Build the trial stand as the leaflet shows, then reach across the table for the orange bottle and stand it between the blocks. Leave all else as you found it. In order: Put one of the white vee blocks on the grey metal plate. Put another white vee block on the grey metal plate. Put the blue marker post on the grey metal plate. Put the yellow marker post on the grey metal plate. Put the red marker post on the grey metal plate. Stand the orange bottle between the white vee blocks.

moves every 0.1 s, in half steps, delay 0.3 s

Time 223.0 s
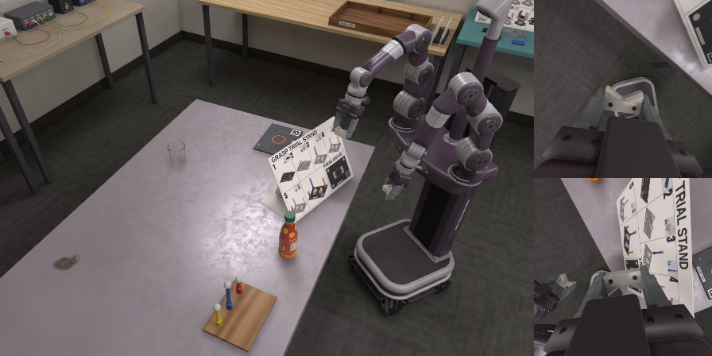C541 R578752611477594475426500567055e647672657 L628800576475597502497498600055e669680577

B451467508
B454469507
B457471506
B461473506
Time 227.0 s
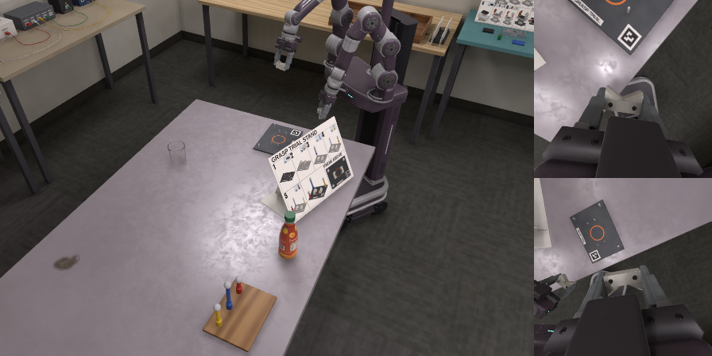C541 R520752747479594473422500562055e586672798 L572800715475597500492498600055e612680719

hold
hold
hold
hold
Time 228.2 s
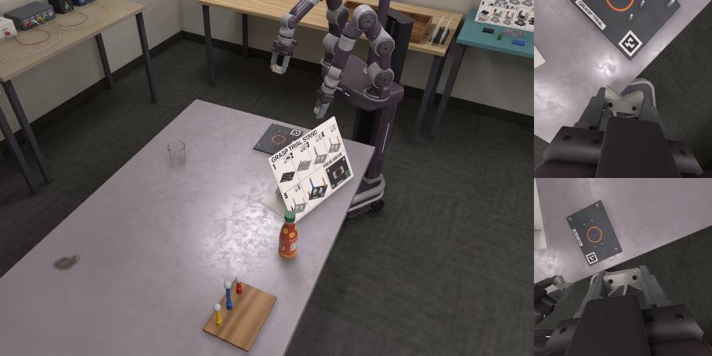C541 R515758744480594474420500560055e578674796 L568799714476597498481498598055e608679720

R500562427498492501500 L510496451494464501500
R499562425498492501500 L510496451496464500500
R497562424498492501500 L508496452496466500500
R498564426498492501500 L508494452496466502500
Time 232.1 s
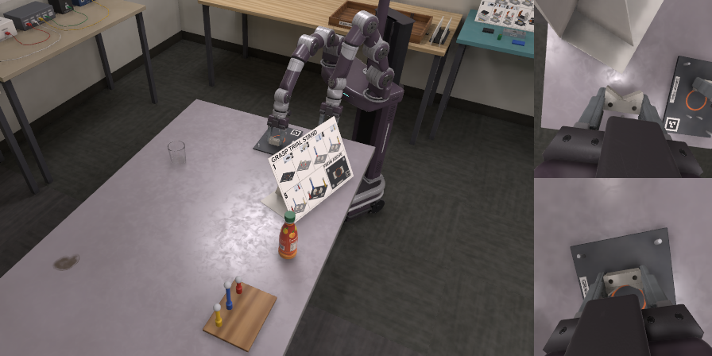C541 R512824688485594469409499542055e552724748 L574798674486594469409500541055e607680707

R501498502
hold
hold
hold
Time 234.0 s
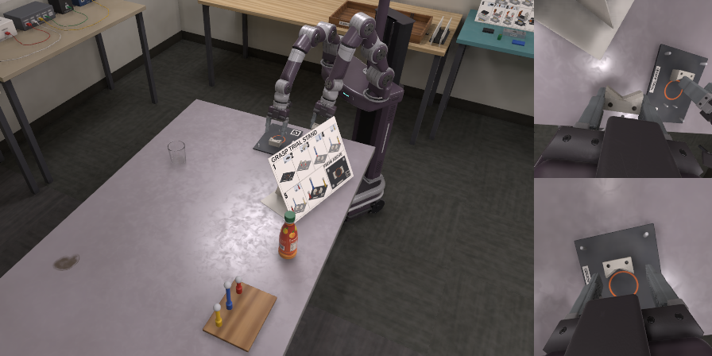C541 R511814694484594469410499545074e554715753 L563800682474595485409481537055e604681706

R446480564502524499500 L439508549514506491500
R443480565503524501500 L435510549506506488500
R441480566502524499500 L435510549497506484500
R438478570500526500500 L434510547487506482500
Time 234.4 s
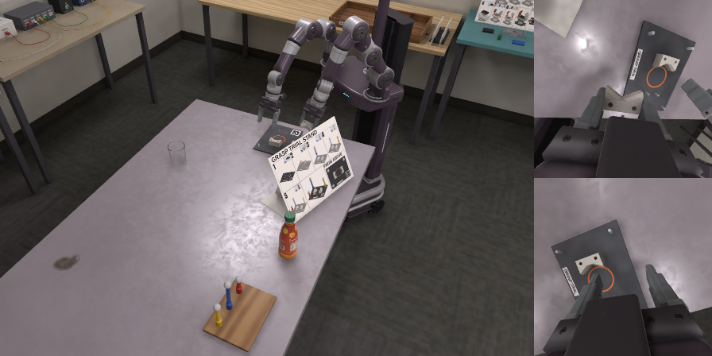C541 R500809707481594473419500559074e550709760 L550802692472596501410473534055e597685706

R435478573501526502500 L436510542477504484500
R436478575501526502500 L441508535471502490500
R434476576501528502500 L449506527469500495500
R435476573501528502500 L459510520470500501500
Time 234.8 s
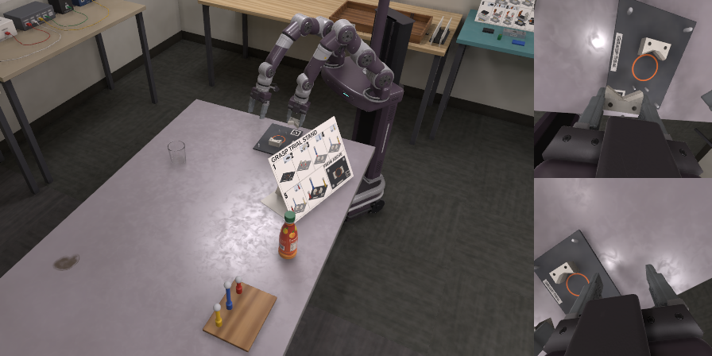C541 R487805722476594477431500573074e545706768 L535805702484599497409487539055e586691712

R435476571499528503500 L466516516474500506500
R453484554499522503500 L479530512482500504500
R481492525 L494546505
L503540501
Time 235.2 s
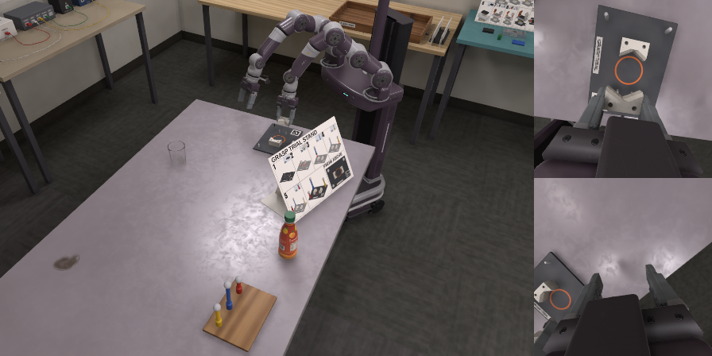C541 R472800738471594482448500585074e540705775 L525808708488596475409499541055e578699723

L506518499
L504504500
hold
hold
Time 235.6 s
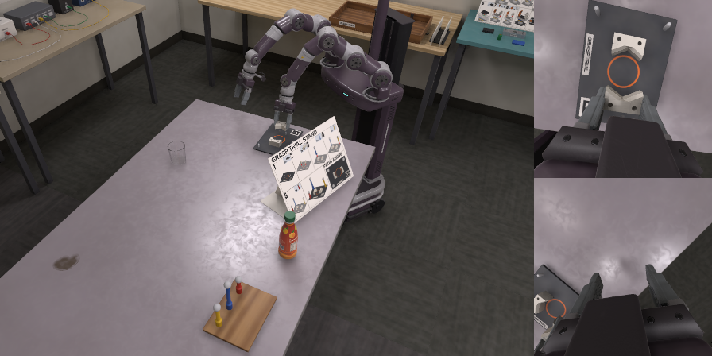C541 R468799744470594484454500589074e538705779 L522816709488595470409501541055e572706727

hold
L504498498
R503498496 L505498496
hold
hold
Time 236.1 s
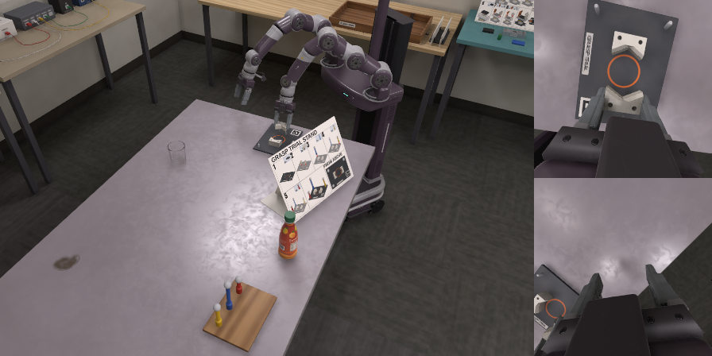C541 R468799744469594484454500589074e538705779 L522816709487595470409501541055e572706727

hold
L503500501
L504504500501500502500
L504508500
L504508500503500501500
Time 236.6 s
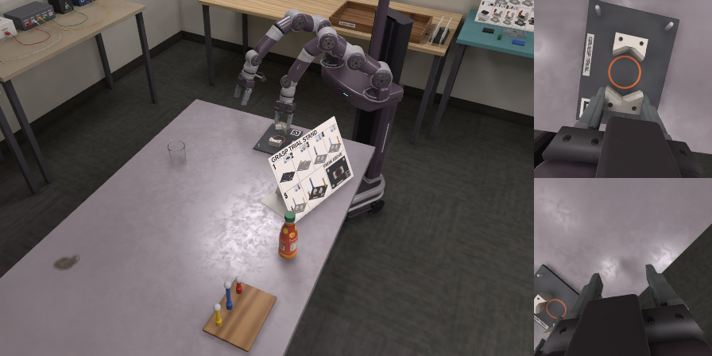C541 R468799743469594484454500589074e538705778 L523816709487595470409501541055e572706726

L504508500
L503510501
L503510501
L503508501
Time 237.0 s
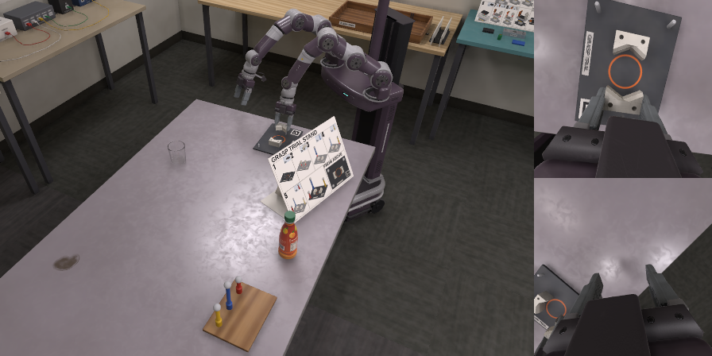C541 R468799743469594484454500589074e538705778 L523818709487595471409500541055e572707726

L502508499
L502510499
L502510499
L503508501
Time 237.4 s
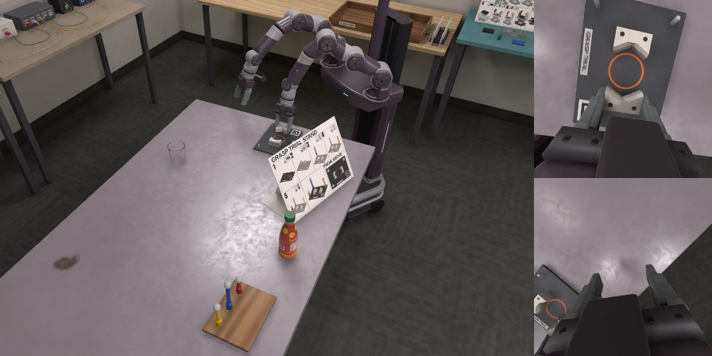C541 R468799743469594484454500589074e538705778 L523821709487595472409500541055e571708726

L503508501
L503508501
L503508501
L503510501
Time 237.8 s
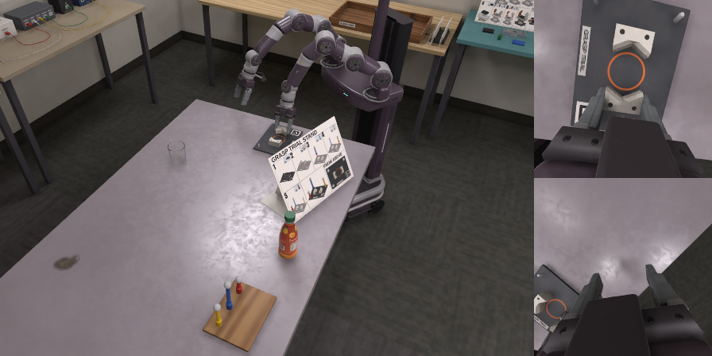C541 R468799743469594484454500589074e538705778 L523823709487595471409500541055e570710726

L503508501
L503498501
hold
hold
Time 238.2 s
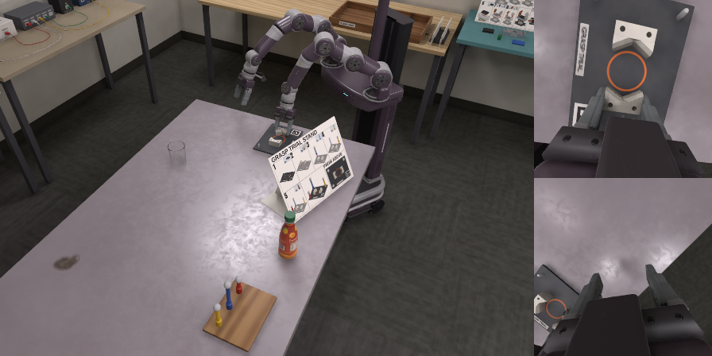C541 R468799743469594484454500589074e538705778 L523825709487595471409500541055e569712726

hold
hold
hold
L503498501500500500519
hold
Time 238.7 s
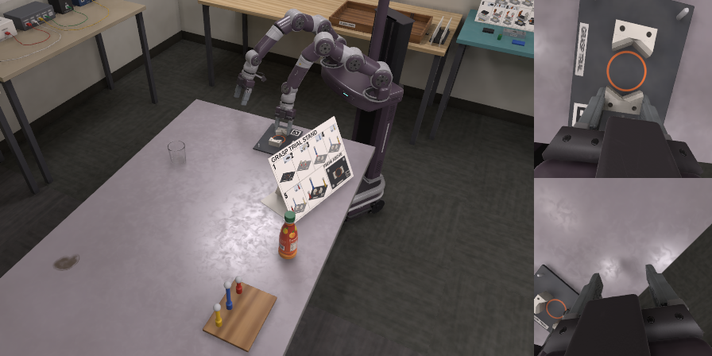C541 R468799743469594484454500589074e538705778 L523825709487595471409499541055e569712726

hold
hold
hold
R524478504 L507478505
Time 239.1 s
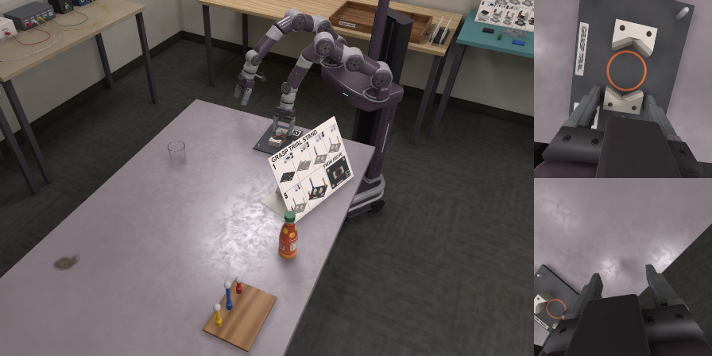C541 R468799743469594484454500589074e538705778 L523825709487595471409500541074e569712726

R554450510 L511450514
R573430514 L520438519
R576428515 L533442517
R573432514 L551454513
R572432512 L573466509
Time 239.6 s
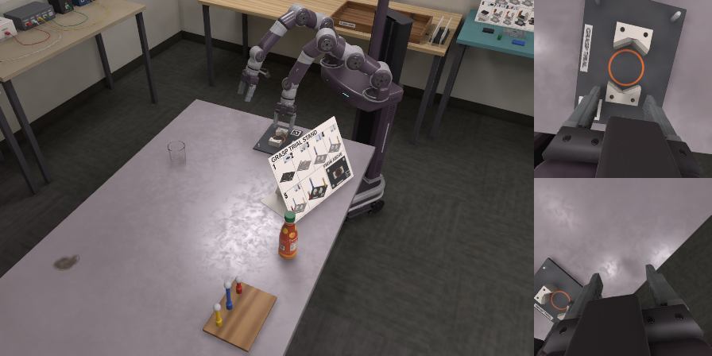C541 R475792744469594484454500589074e542700780 L524818711486595471409499541074e571707727

R573432514 L588472508
R575430513 L595476508
R575430513 L597478507
R573432514 L597478507
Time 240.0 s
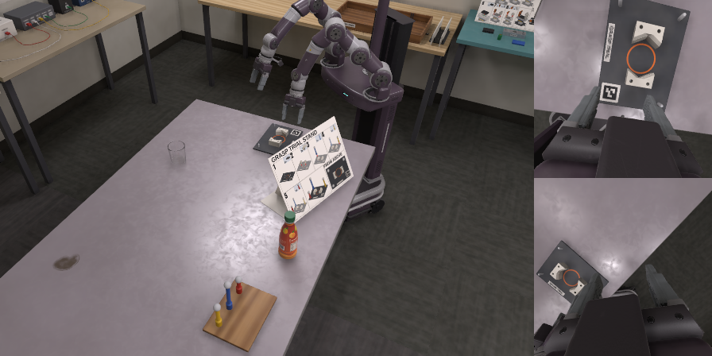C541 R491777747469594484454500589074e557686786 L537809714486595471409499541074e580696729

R571432514 L595478508
R571432514e537484522 L595478508e563468503
R552452511e529482519 L569486505e551482500
R524482504 L529496501e520494499
